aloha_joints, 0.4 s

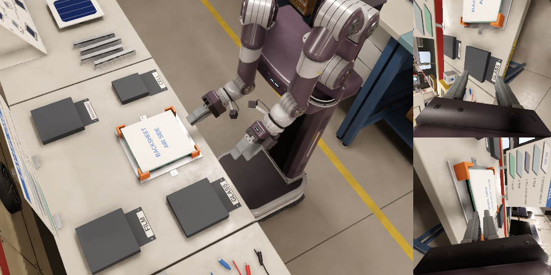R joints -49 19 85 74 50 -64 88, 422 -3 65, 91 0 -41, 41 0 91, 12. L joints 17 -12 58 126 -20 -35 94, 377 239 156, 67 0 -74, -74 0 -67, 60. Torso joints 823. Base. Camera 821 719 1189, -30 -47 -83, -88 48 5
[0.289, -0.211, 1.018, 2.205, -0.340, -0.609, 1.634, 0.63, -0.862, 0.324, 1.477, 1.297, 0.881, -1.117, 1.528, 0.12, 0.823, 0.000, 0.000, 0.000]

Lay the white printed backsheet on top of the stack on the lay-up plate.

[0.289, -0.211, 1.018, 2.205, -0.341, -0.609, 1.634, 0.63, -0.792, 0.050, 1.424, 1.572, 0.850, -0.925, 1.479, 0.12, 0.823, 0.000, 0.000, 0.000]
